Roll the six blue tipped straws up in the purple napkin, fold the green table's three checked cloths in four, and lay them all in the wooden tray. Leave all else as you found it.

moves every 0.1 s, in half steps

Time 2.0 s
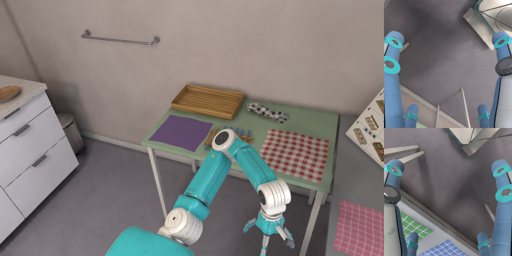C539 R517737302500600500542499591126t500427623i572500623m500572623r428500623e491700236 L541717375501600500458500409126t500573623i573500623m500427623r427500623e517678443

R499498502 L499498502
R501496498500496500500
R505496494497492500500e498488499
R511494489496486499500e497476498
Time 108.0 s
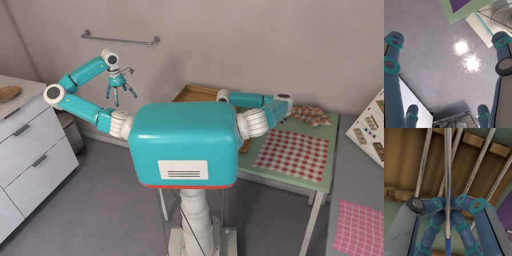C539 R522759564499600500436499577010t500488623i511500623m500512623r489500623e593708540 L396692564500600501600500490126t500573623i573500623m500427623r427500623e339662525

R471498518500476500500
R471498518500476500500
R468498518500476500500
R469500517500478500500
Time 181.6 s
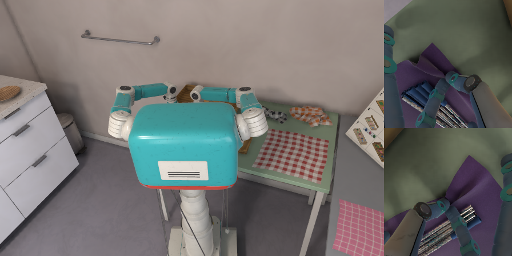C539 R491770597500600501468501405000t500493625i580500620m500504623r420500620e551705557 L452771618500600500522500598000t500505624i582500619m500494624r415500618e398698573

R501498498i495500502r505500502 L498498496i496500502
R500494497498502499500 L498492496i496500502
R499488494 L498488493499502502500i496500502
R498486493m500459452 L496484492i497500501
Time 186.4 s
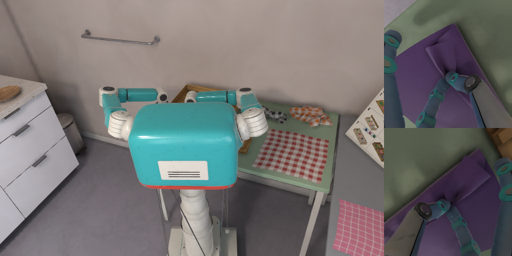C539 R482768579500600500468499405000t500494624i575500622m500505624r425500622e551706557 L442768596500600500523500597000t500505624i575500622m500495624r415500618e378694568

hold
R500498497 L500498497
hold
R499498494 L498498496
R498498493 L498498493
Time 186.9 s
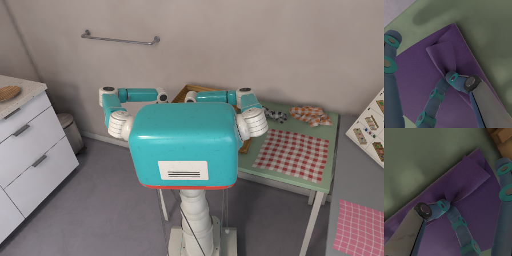C539 R482768579500600500468499405000t500494624i575500622m500505624r425500622e551706557 L442768596500600500523500597000t500505624i575500622m500495624r415500618e378694568

R498500493 L496500492500498500500
R496500492501500498500 L496500492e496494499
R496500492 L498500493
R498498493 L498500493
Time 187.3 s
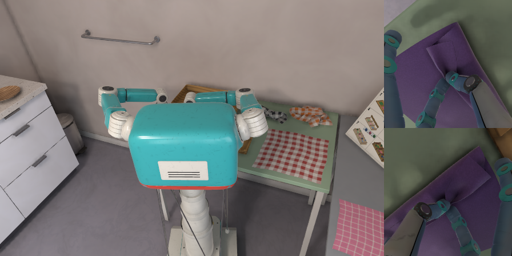C539 R481768577500600500468500405000t500494624i575500622m500505624r425500622e551706557 L441769595500600500522500598000t500505624i575500622m500494624r415500618e377693568

R499500494 L498502493
R499502494 L498502496
R498502496 L498502499
R500504497 L501504498
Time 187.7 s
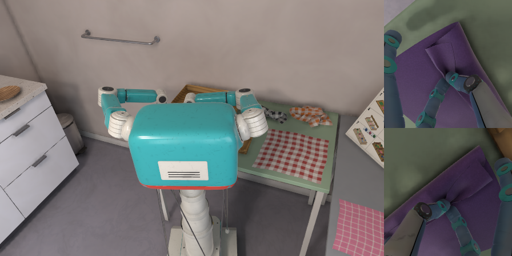C539 R481769577500600500468500405000t500494624i575500622m500505624r425500622e550707557 L441770594500600500522500598000t500505624i575500622m500494624r415500618e377693567

L501502498
R501502498 L501500498
hold
hold
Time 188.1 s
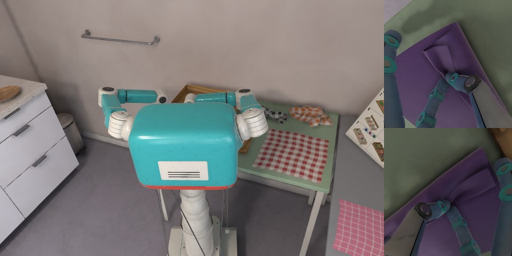C539 R481770576500600500468500405000t500494624i575500622m500505624r425500622e550707557 L441771594500600500522500598000t500505624i575500622m500494624r415500618e377694567

hold
R500498497t500534468m500460454 Lt500466469i501500500m500541453
R500496497t500525479i506500498m500467469r494500498 L500496497t500475479i506500498m500533468r497500498
R500494497t500505493i513500493m500489489r485500492 L498494496t500495493i515500492m500510490r496500497
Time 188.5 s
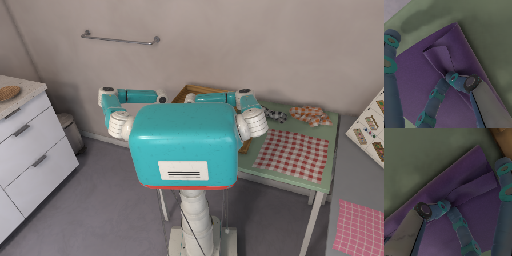C539 R481770576500600500468500405000t500495624i577500621m500507624r423500621e551707557 L441771594500600500522500598000t500505624i577500621m500494624r415500617e377694567

Rt500489499i516500491m500508498r485500491 L498494496t500511499i515500491m500490499r491500493
R498494496t500486500i513500491m500512499r485500489 Lt500514500i514500490m500487500
Rt500486502i510500492m500514502 L500494497t500514502i509500493m500485502
Rt500494501m500507502 L498496496501500498500t500506501m500492501
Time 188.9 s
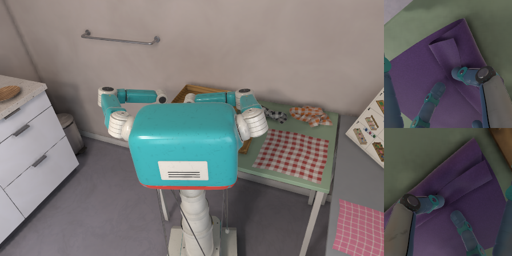C539 R481769576500600500468500405020t500483622i593500611m500516622r406500610e550707557 L440770594500600500522500598020t500518623i594500611m500484623r407500611e377694567

Lr497500497
Rt500500501 Lt500499500
L500496500m500501500
Lr497500497
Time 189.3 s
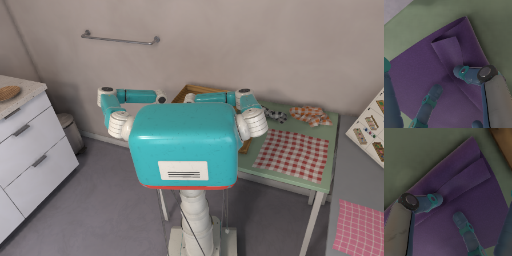C539 R481769576500600500468500405023t500482623i596500608m500519623r404500608e550707557 L440770593501600500522500597024t500519623i596500609m500481623r407500611e376694567

hold
R501492498 L501492498
R500484497 L501484498
R501474498 L498472499502500501500
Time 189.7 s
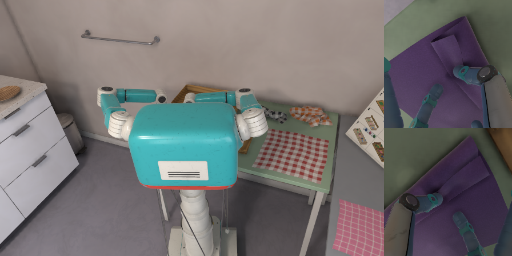C539 R481768576500600500468500405024t500481623i596500608m500519623r404500608e550706557 L440769594501600500522500597023t500519623i596500609m500482623r407500611e376693567

R501464498502502501500 L497462500
R504458498 L499458504499500502500
R505458496 L499456507
R506462499 L499460507
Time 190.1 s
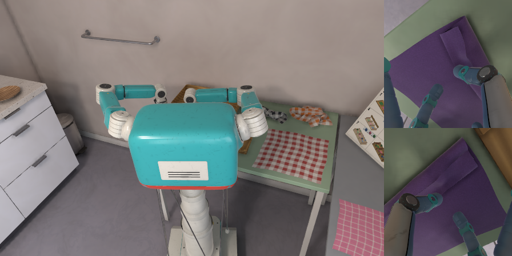C539 R482760576500600501467501406024t500481623i596500608m500519623r404500608e552702558 L440760595500600500522500598023t500519623i596500609m500482623r407500611e376688567

R506470499 L498468506
R504482498 L498480503
R501490498 L500490500
hold
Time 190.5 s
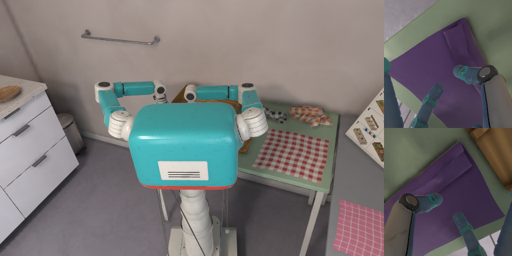C539 R482756576500600501467501406024t500481623i596500608m500519623r404500608e553700558 L440756596500600500522500598023t500519623i596500609m500482623r407500611e375686567

hold
hold
R495500491t500504498m500495498 L497498490t500499500m500501500r497500497
R491500483t500513494i497500502m500482491r503500503e494496501 L493500482t500491496i499500501m500513494r498500498
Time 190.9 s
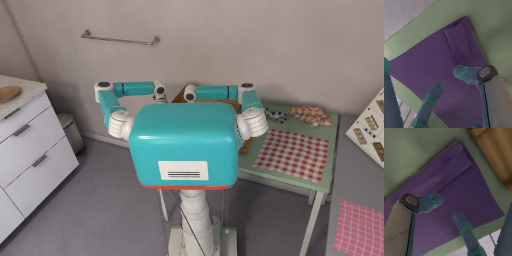C539 R482756575500600501467500406018t500484622i596500608m500516622r404500608e553700558 L440756595500600500522500598021t500518623i596500609m500483623r407500611e375686567

R486500472t500503499i500500501m500495498r500500501 L489500471t500497500i500500499m500502500r497500497
R483502464t500511494i498500502m500484491r503500503 L487502462t500493497i499500500m500510496r498500498
R477504457498498499500t500496503i502500499m500506504r499500499 L484502455t500484490i498500502m500522485r499500500
R476502456t500502499i499500501m500497499r500500499 L481502453500502500500t500499500i502500498m500501500r497500497
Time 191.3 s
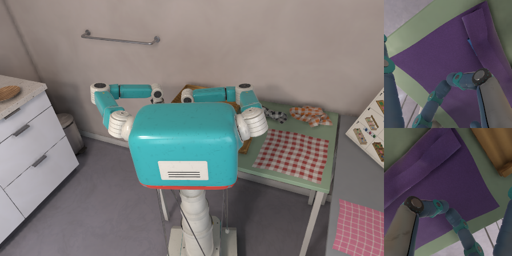C539 R477757567500600500468500405003t500490620i596500609m500507619r405500610e550701558 L436757587500600500522500597000t500506618i593500612m500497616r407500612e370686565

R474502455t500494504i501500499m500509506r498500498 L481504450t500495498i501500499m500507496r498500499
R477504454r497500497 L482504451t500507504i503500497m500491506r497500497
R479508456r498500498 L484508455t500506504m500490506r498500498e480494487
R479514461r498500498 L485512461r498500498e480500487
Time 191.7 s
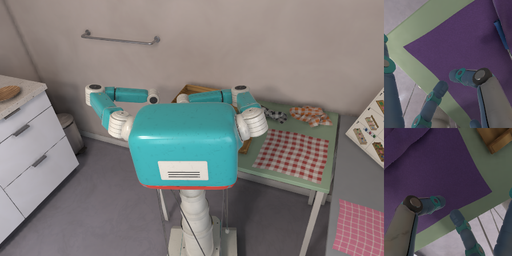C539 R473758559500600500468500405013t500486623i596500609m500513623r406500611e545703558 L433759578500600500523500597007t500511622i592500612m500491621r406500611e365685561

R482518468 L487518467e487510490
R487520475m500501500r498500498 L490522474
R493520482 L495520484
R496518489 L497516490
